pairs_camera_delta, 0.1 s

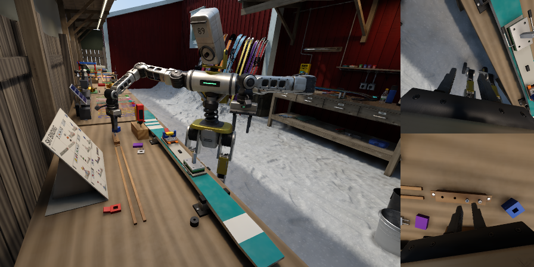R -543 -40 1227, -6 93 36, -72 -29 64, 21. L 182 -20 868, -6 93 35, -96 -15 25, 50. Base. Camera 515, 6 -93 -36

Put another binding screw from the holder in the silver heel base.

R: position x=-3 y=+26 z=+8 | L: position x=+0 y=+0 z=+0 | base forward=+0 left=+0 turn_left=+0.0
